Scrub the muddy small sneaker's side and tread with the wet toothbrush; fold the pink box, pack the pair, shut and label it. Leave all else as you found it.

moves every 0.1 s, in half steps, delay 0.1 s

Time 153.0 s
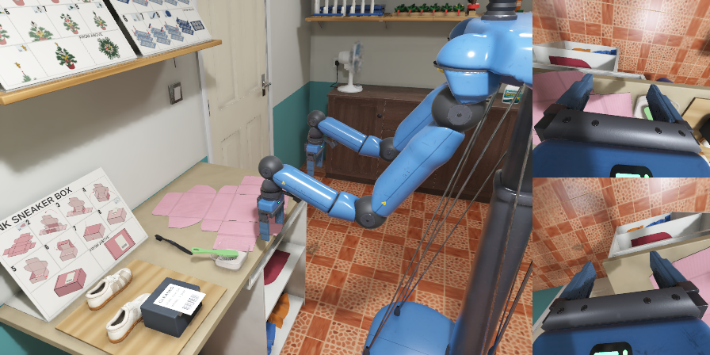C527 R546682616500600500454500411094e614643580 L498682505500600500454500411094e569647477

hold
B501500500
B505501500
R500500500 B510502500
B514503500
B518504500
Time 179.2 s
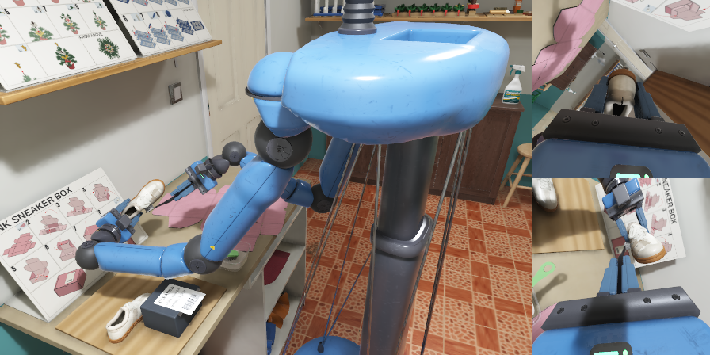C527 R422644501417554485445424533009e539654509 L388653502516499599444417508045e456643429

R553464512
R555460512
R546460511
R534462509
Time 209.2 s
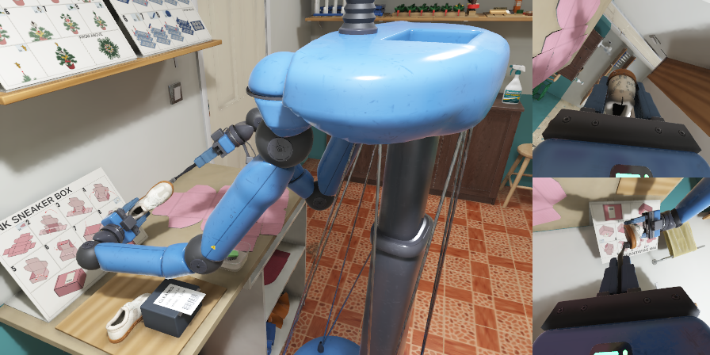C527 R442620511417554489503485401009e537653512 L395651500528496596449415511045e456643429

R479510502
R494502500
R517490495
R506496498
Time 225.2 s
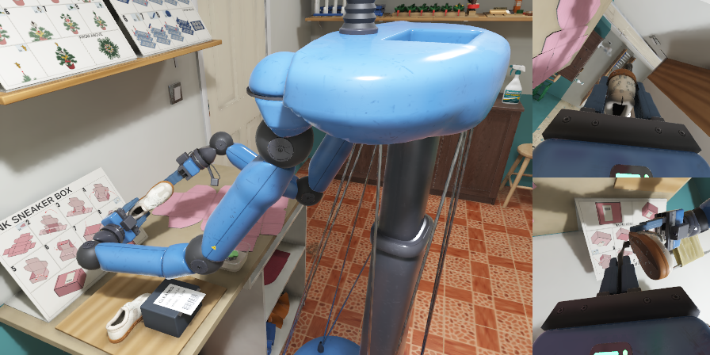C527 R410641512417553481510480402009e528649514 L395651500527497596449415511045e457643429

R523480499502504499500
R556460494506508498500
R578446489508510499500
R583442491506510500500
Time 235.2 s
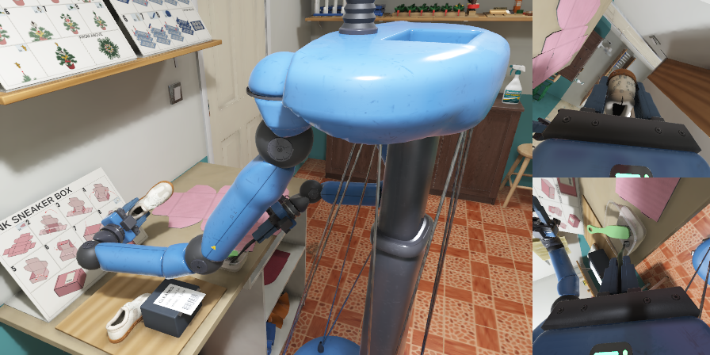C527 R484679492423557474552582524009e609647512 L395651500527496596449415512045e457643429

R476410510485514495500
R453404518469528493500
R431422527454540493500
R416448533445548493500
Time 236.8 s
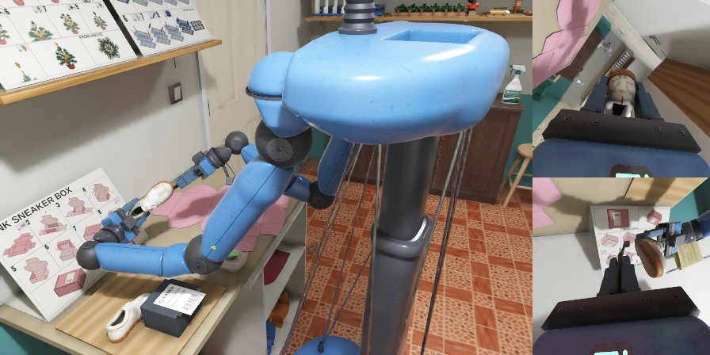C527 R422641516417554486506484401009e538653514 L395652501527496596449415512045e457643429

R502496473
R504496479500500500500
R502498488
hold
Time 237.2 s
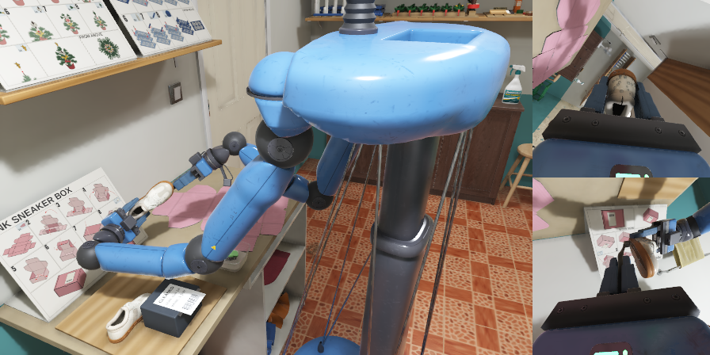C527 R422640511417554486505483402009e536653512 L395651500527496596449415512045e457643429

hold
hold
hold
hold
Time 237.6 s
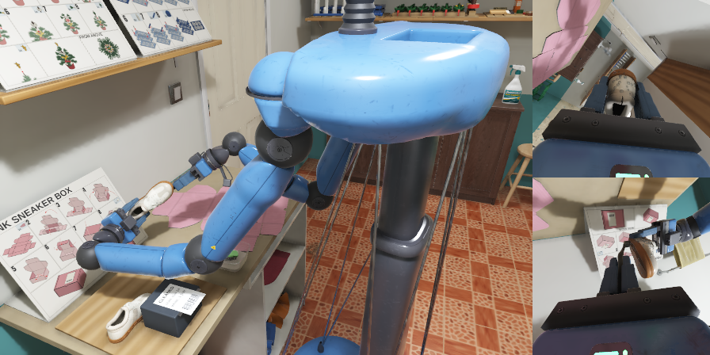C527 R421640511417554487505483402009e536653512 L395652500527497596449415512045e457643429

R501498497
R501498497498498501500
hold
hold
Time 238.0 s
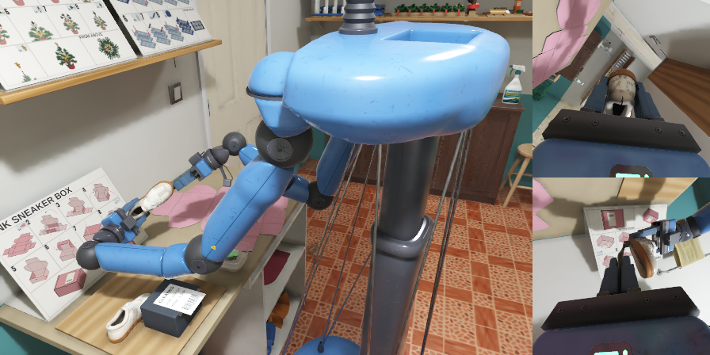C527 R422640511417554486505483402009e536653512 L395651500528496596449415512045e457643429

R530478494502502499500
R561458490504506500500
R570454492504506500500
R566456498
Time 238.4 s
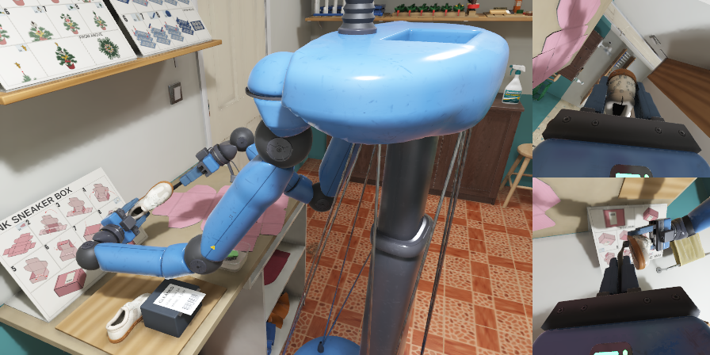C527 R430634510417555491502486401009e539654511 L395651500528496596449415512045e457643429

R563458500
R558460499497496499500
R548462495
R534472492 L501500502500498500500
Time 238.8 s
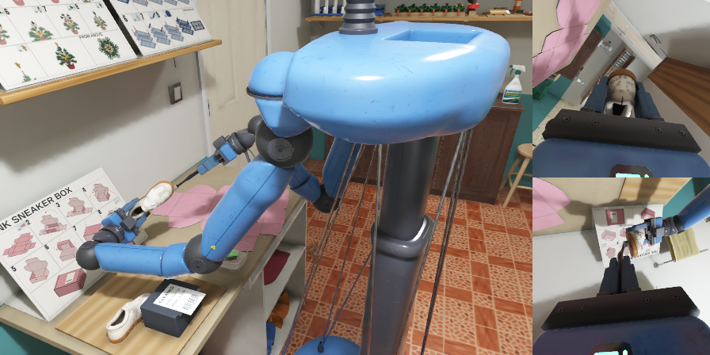C527 R443625510417555492501486401009e543655511 L395651500528496596449415512045e456643429

R505494496
R477518501
R448538500
R428552498 L499500503
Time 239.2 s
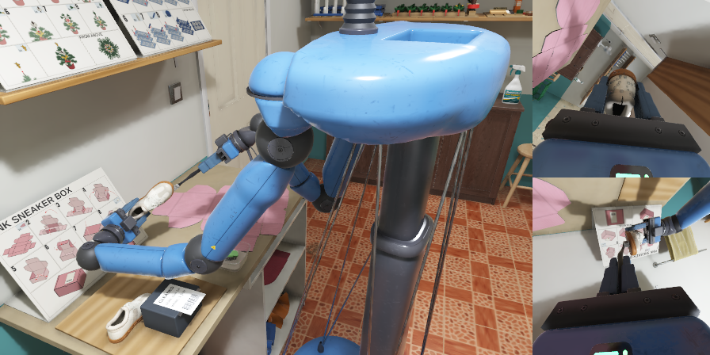C527 R442626510417555491501486401009e542655511 L395651500528496596449415511045e456643429

R420554497498496501500
R419554499496494502500
R419554504493490503500
R421552507490486502500
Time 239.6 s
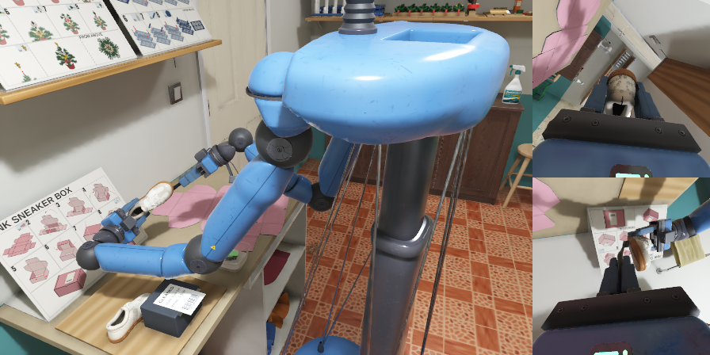C527 R425638510417555489503485401009e538653511 L395652500527496596449415511045e457643429

R435542506492488501500
R456526503493490503500
R493502499496498502500
R531482496502504499500
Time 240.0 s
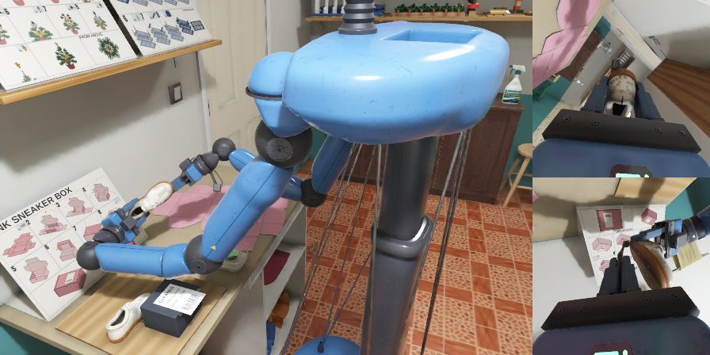C527 R413646512418553480510480403009e532651514 L395652500527496596449415511045e457643429

R561462490506506500500
R578448489506508500500
R583444491504506498500
R581446496502504499500
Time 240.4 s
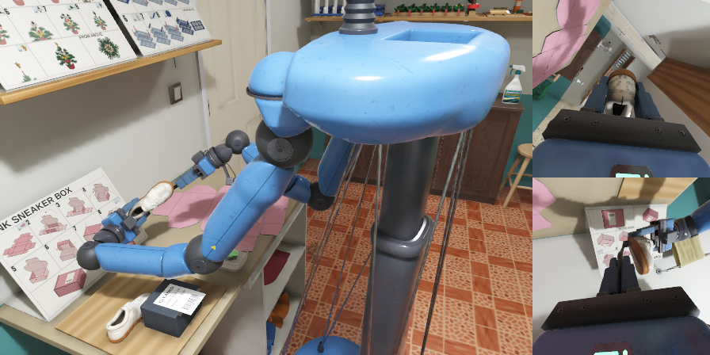C527 R426636510417555489503485401009e537653512 L395651500528496596449415511045e457643429

R577448498
R575450497
R560456494
R538468493
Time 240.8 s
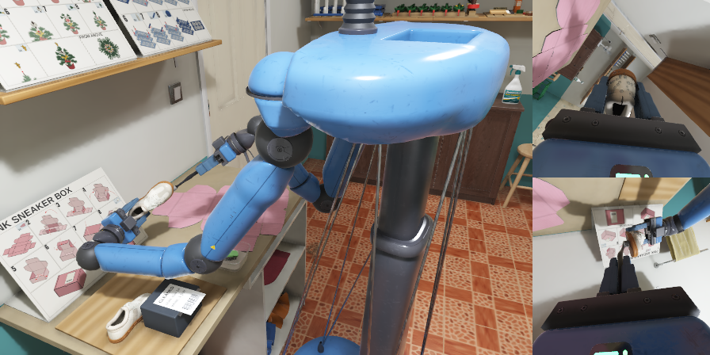C527 R443625510417555491501486401009e543655511 L395651500528496596448415511045e456643429

R505494496
R475520502
R447540503
R428550500
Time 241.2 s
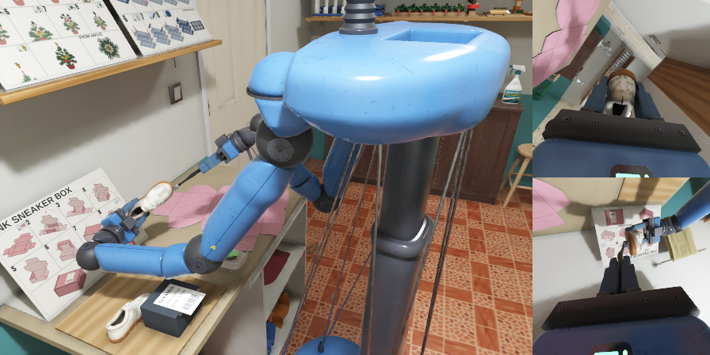C527 R442626510417555490502485401010e543655511 L395651500527496596449415511046e456643429

R420554497
R419554497496494502500
R418554502493488503500
R421552507490486502500
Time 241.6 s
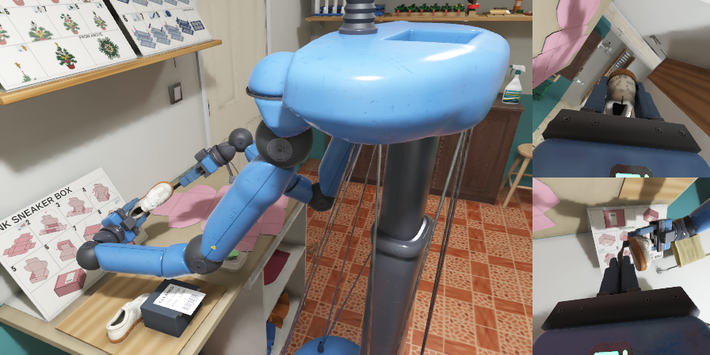C527 R425638510417555489503485401009e538653511 L395652500528496596449415511045e457643429

R436542507492488501500
R456526503494492502500
R493502499498498501500
R531482496503502501500
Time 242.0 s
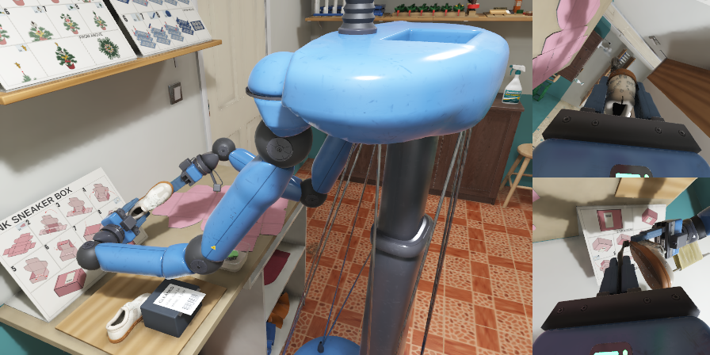C527 R413646512418553480510480403009e532651514 L395652501527496596449415511045e457643429

R561462490504506500500
R577448487506510500500
R583444491504506498500
R581446496502504499500
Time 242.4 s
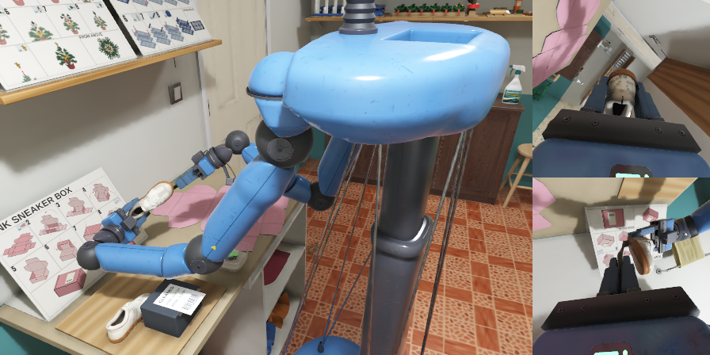C527 R426637510417554490502485401009e537653512 L395651500528496596449415511045e457643429

R578448500
R574448499
R559456495
R538470493
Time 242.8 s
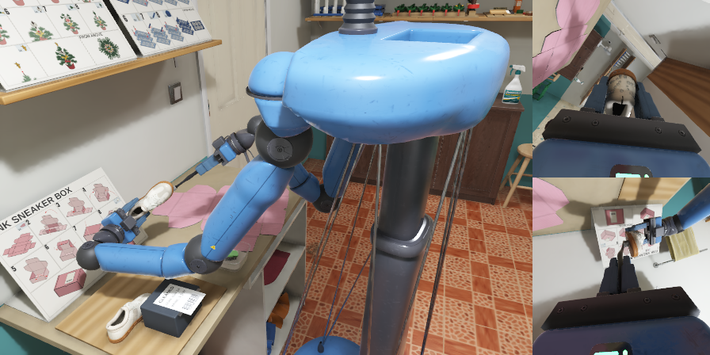C527 R443625510417555491501486401009e543655511 L395651500528496596449415511045e456643429

R507494497
R484514503
R496504500
R517484493
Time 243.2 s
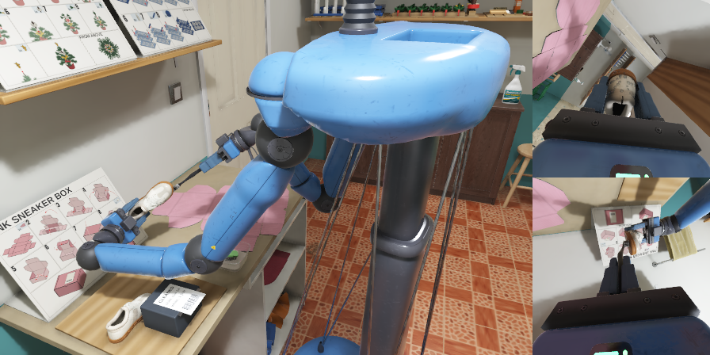C527 R444625510417555491501486401009e543655511 L395652500528496596449415511045e457643429

R518482492
hold
hold
hold
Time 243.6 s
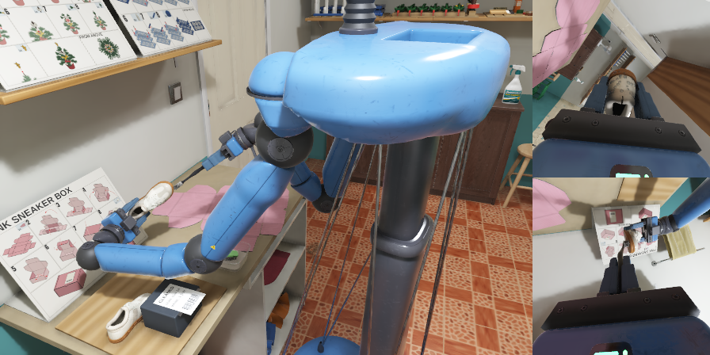C527 R447622509417555492501486401009e542655511 L395651500528495596449415511045e456643429

R484512503
R467526505
R447540503
R430550499
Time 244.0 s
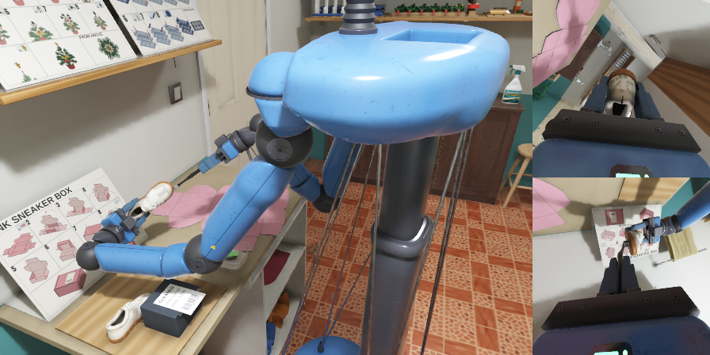C527 R442626510417555491501486401009e542655511 L395651500528496596449415511045e456643429

R421554498498496501500
R419554499496494502500
R419554504492490501500
R421552507492488501500
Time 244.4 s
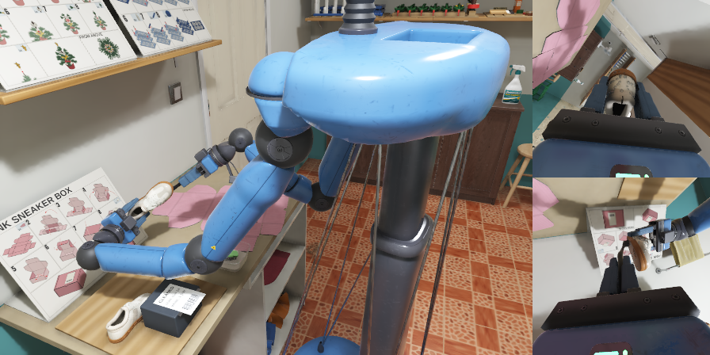C527 R425638510417555488504484401010e538653511 L395652500527496596449415511045e457643429

R435540506493488503500
R458524503493490503500
R497500499496496502500
R524484496502502499500
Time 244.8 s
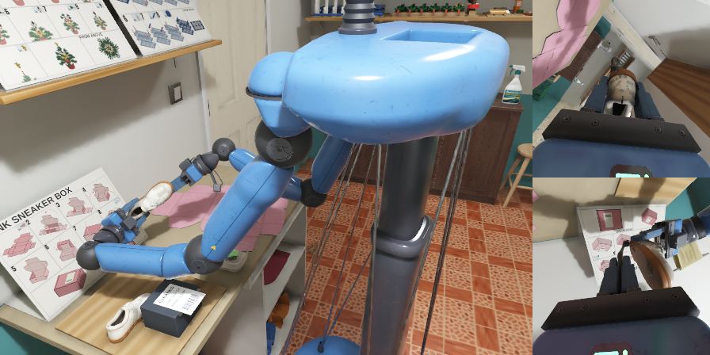C527 R413645512418553480510480403009e532651514 L395652500527496596449415511045e457643429

R507494497500500500500
R480510498496494502500
R493502499496496502500
R527484497501502502500
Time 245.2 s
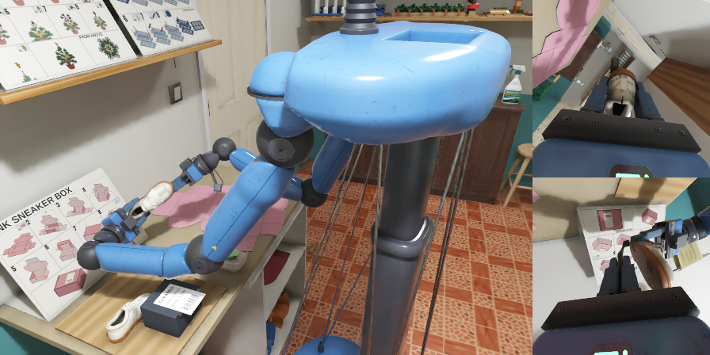C527 R413645511418554481510480402009e532651514 L395651500527496596449415511045e457643429

R560462492506508500500
R579446486506508500500
R585444490504506498500
R583444496502504499500
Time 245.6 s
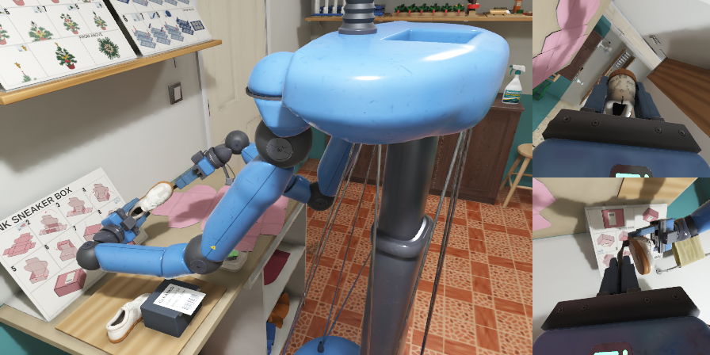C527 R426637510417554489503485401009e537653512 L395651500528496596448415511045e457643429

R580446499
R572452500
R545470498
R516488497
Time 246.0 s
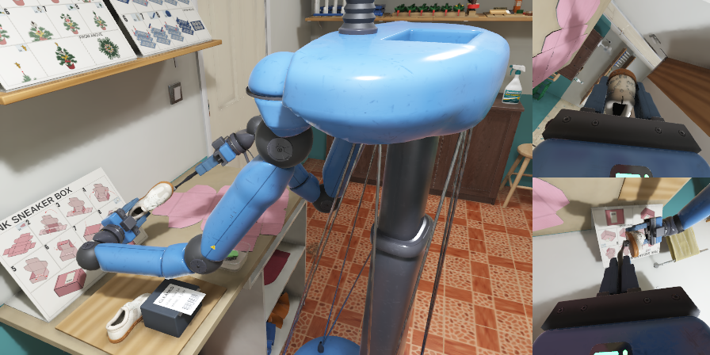C527 R442626510417555491501486401009e543655511 L395651500528496596448415511045e456643429

hold
hold
R517486493501500502500
R529474488502502504500
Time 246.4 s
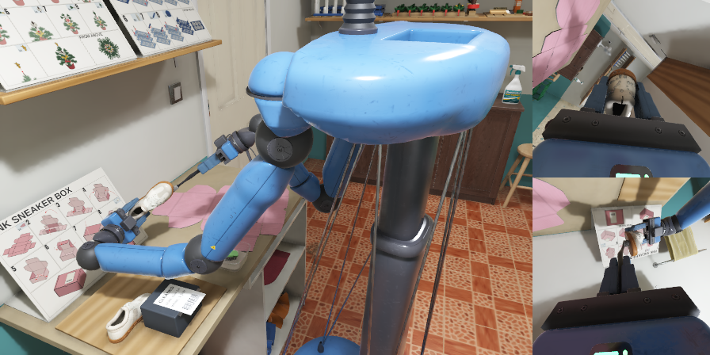C527 R443625510417555491501486401009e543655511 L395651500528496596448415511045e456643429

R510490492
R478518500499498503500
R449540502
R429550502498498501500
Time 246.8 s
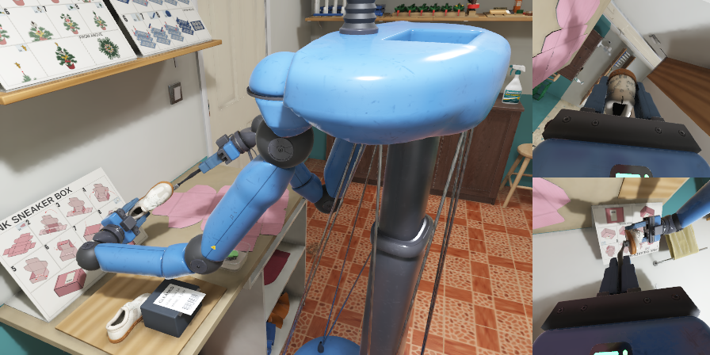C527 R443625509416553493500487401009e544655510 L395651500528496596449415511045e456643429

R420552501498498501500
R419554499496494502500
R419554504493490503500
R421552509490488502500
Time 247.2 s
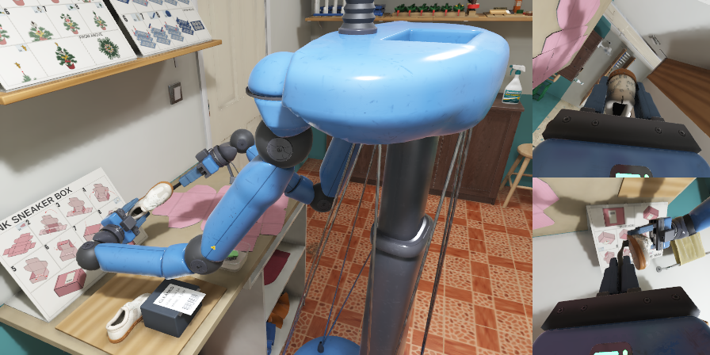C527 R425637510416553490502485401009e540654511 L395652500527496596449415511045e457643429

R436540507492488501500
R457524505494490502500
R494504500496496502500
R531482496502502499500
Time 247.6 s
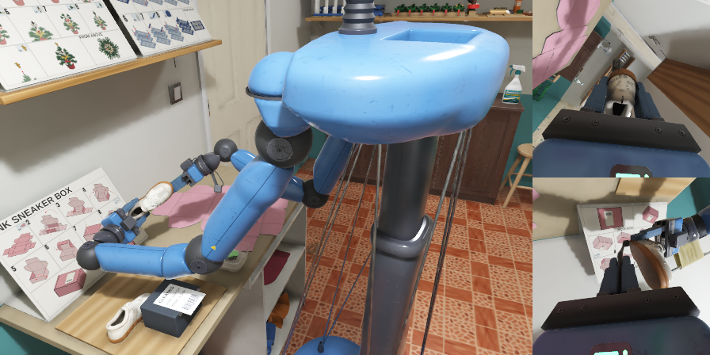C527 R413645511416552482509481402009e533651513 L395652500527496596449415511045e457643429

R561460490506508500500
R578446485506510500500
R582444489504508500500
R580446495502504499500
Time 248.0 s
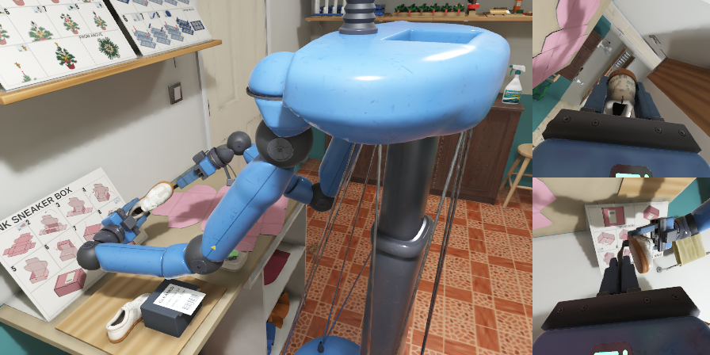C527 R427636509416553491501486401009e539654511 L395651500528496596449415511045e457643429

R577448498
R575448497
R560456494
R538468493
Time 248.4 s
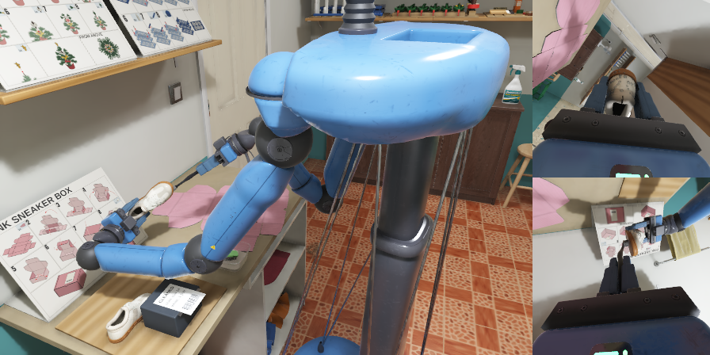C527 R444625509416553493499487401009e544655510 L395651500528496596448415511045e456643429

R505494496
R481514501
R496504500
R516486496
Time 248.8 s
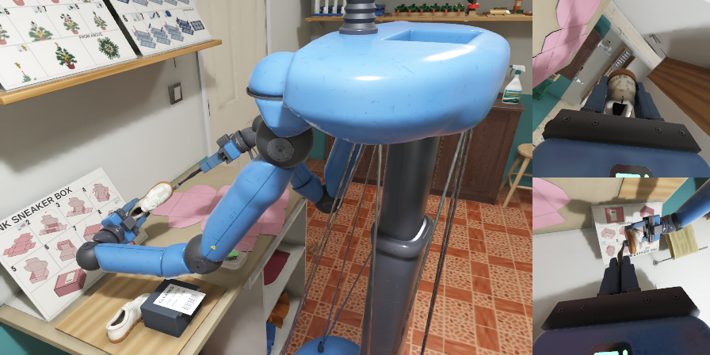C527 R445624509416553493500486401009e544655510 L395651500528496596449415511045e456643429

R503494497
R477518501
R449538502
R429550502
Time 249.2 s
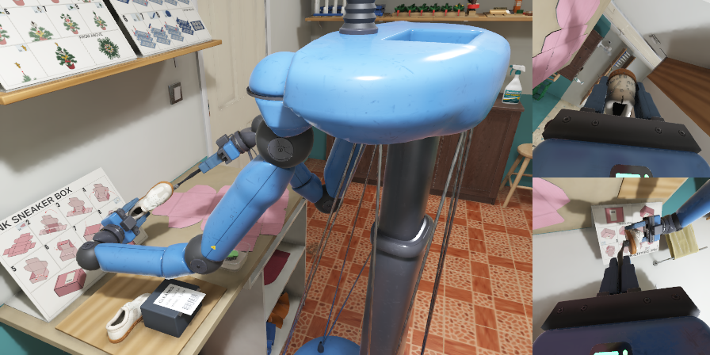C527 R443625509416553493500486401009e544655510 L395651500528496596449415511045e456643429

R419554499498496501500
R418554502496494502500
R420554505494490502500
R421554509490486502500
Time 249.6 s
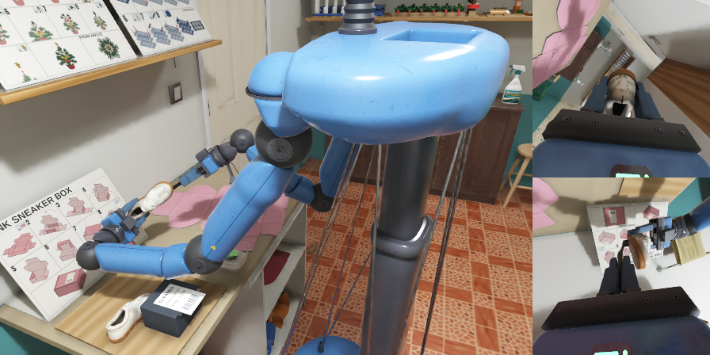C527 R425637510416553490502485401009e540654511 L395652500527496596449415511045e457643429

R436542507490488502500
R456526503494492502500
R495502498498496501500
R524484496500502500500
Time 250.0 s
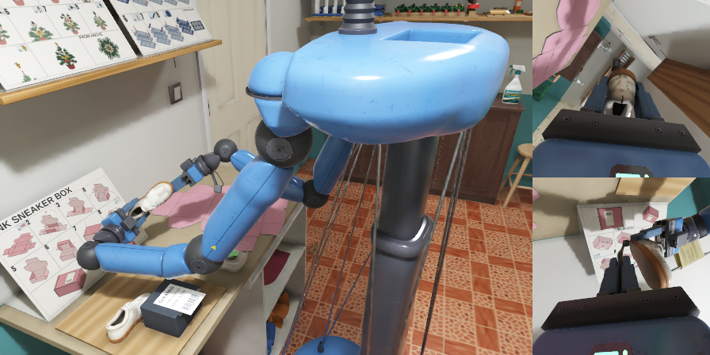C527 R413645511416552482509481402009e533652513 L395652500527496596449415511045e457643429

R509494496500498500500
R480510500496494502500
R493504499496496502500
R525484498502504499500
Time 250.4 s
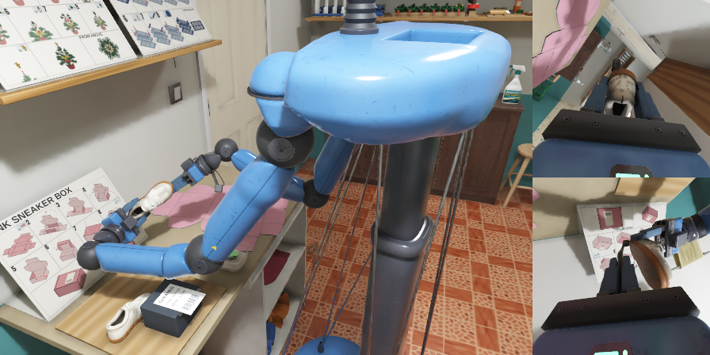C527 R414645511416552482509481402009e533651513 L395651500527496596449415511045e457643429

R559464490506508500500
R578448485506508500500
R584442488504506498500
R582444494502504499500
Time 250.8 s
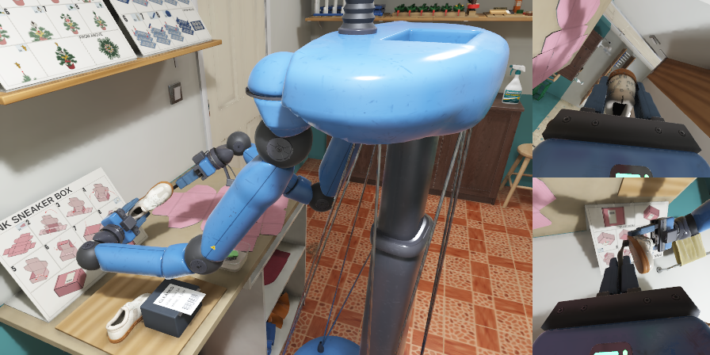C527 R427636510416553491501486401009e539654511 L395651500528496596448415511045e457643429

R577448498
R571452503
R545472524
R517494545
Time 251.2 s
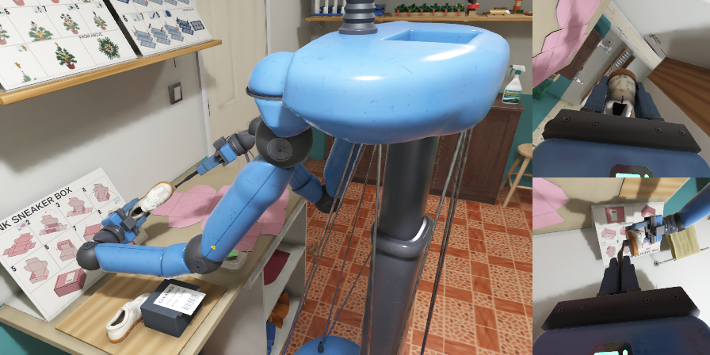C527 R443625510416553493500486401009e544655510 L395652500528496596448415511045e456643429

R504502535
hold
hold
hold
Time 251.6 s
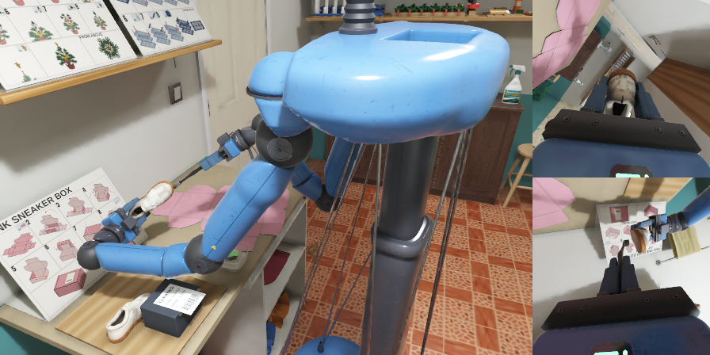C527 R444626516416553492501486401009e545655513 L395652501527496596449415511045e457643429

R499500509514496503500 L490514476481498501500
R499502518528490504500 L478530453458494503500
R498504520538484503500 L466544434442488501500
R493508520547478504500 L460552419431482496500
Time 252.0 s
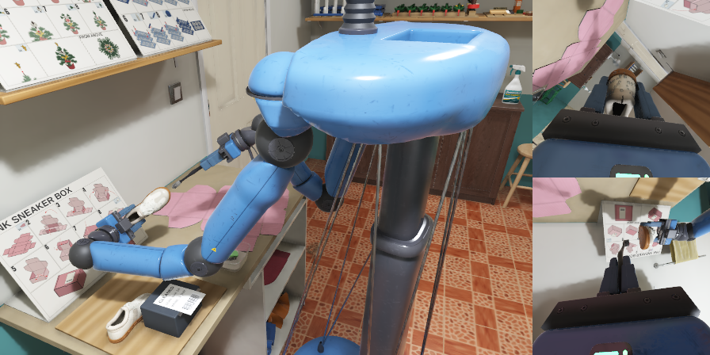C527 R444626518415553495506500400009e545655513 L391656494524517596449418527045e457643427

R488512518549476503500 L456554412428476493500
R485514517548476501500 L456552412427472492500
R485516515550476501500 L458550411429468486500
R484516513549474499500 L460548410432464483500
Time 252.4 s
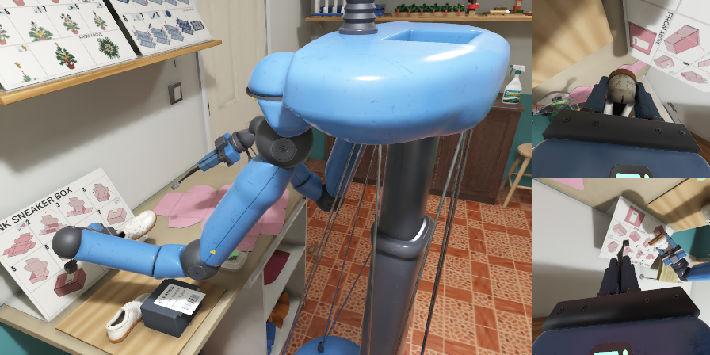C527 R441629522415553499524537410009e545655513 L382668474509564576437445555045e455643424

R480516510549472499500 L463544412435462480500
R480518510549474499500 L466540414438462476500
R480518509549474499500 L472534423443464474500
R480516509549472497500 L478536438451470475500
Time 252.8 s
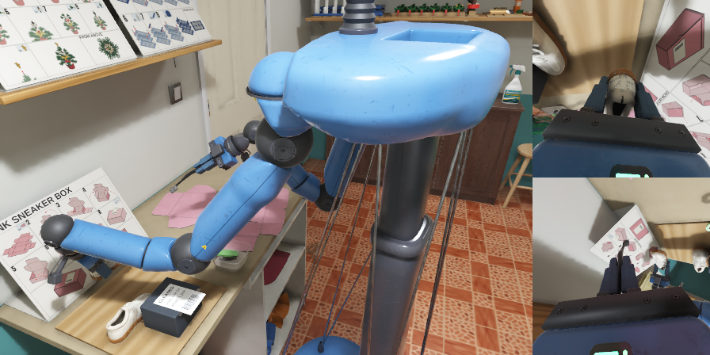C527 R437633525416554502541566437009e545655513 L374678455506592539415484550045e450639425

R480518510549472497500 L490564465470484485500
R480518510549472497500 L499590492491496493500
R482518508549472497500 L503582501499500498500
R482518508550472496500 L501554502501500502525
